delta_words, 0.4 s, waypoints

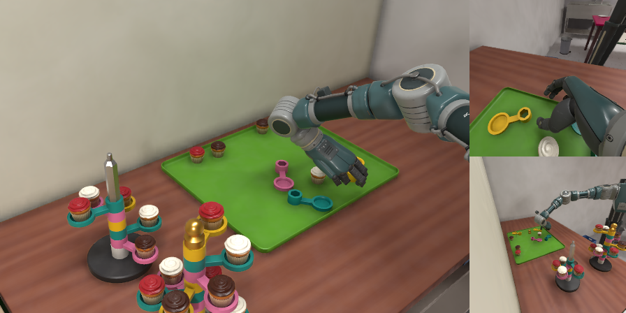R 302 718 1021, 44 81 39, 66 0 -76, 51, tips 15 14 124, 24 80 126, 6 80 125, -10 40 66, -21 39 59. Base. Camera 778, 2 56 83, 100 -4 0

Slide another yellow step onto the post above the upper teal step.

R left 1 close 1i500500500m500499500r500500500l500500500 B458439533
